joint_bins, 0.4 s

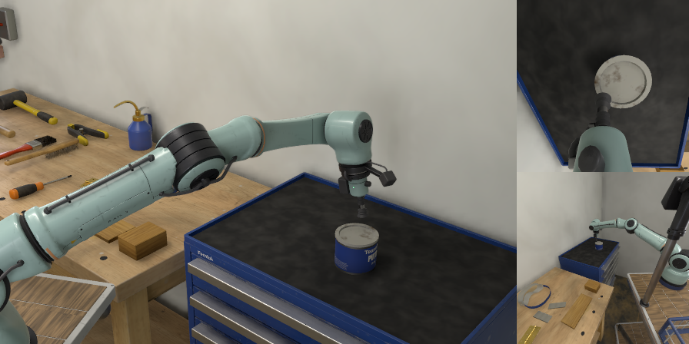R joints -37 66 37 44 -46 74 -91, 847 476 1067, 20 -3 -98, -40 -91 -6, 40. Camera 956 -852 1795, -23 87 -43, 97 25 -1

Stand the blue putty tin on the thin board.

144 126 143 130 151 145 116 255
